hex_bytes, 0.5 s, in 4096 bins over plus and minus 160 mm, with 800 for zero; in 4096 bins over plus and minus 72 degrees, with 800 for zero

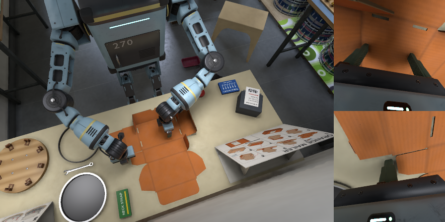R -218 1021 187, 1 100 -1, 95 0 31, 0. L -13 1018 360, 0 100 0, 30 0 -95, 100. Base. Camera 1873, -1 91 41, 100 1 0

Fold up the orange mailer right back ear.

7F48BA7C0800800800FFF800800800800800800181800800800
